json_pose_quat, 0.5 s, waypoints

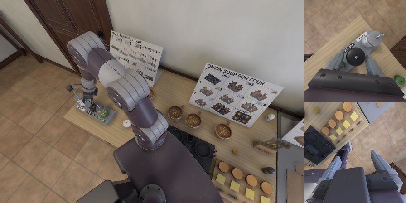R 238 -331 1174, 0 -1 -100, 0 -100 1, 94. L -114 609 1007, -39 16 -91, 38 92 0, 64. Base. Head 55 60. Camera -23 57 1688, 29 41 -87, 82 -57 0
{"right": {"position": [0.238, -0.331, 1.174], "rotation": [0.006, 1.000, 0.000, 0.001], "gripper": 0.094}, "left": {"position": [-0.114, 0.609, 1.007], "rotation": [0.210, -0.189, -0.958, -0.043], "gripper": 0.064}, "base": [0.000, 0.000, 0.000], "head": [0.961, 1.047]}

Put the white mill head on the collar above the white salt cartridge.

{"right": {"rotation": [0.005, 1.000, 0.000, 0.000]}, "left": {"position": [-0.113, 0.609, 1.023], "rotation": [0.210, -0.189, -0.958, -0.044], "gripper": 0.063}, "base": [0.000, 0.000, -0.001], "head": [0.959, 1.046]}
